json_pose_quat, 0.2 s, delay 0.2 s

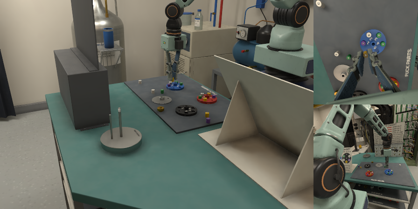R 487 -198 78, 1 -1 -100, -99 -11 -1, 13. Base. Camera 1083 847 470, -40 -82 -41, -90 44 0
{"arm": {"position": [0.487, -0.198, 0.078], "rotation": [0.001, -0.746, 0.666, -0.006], "gripper": 0.013}, "base": [0.000, 0.000, 0.000]}

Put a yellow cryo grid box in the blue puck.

{"arm": {"position": [0.453, -0.187, 0.067], "rotation": [-0.001, -0.672, 0.740, -0.001], "gripper": 0.008}}
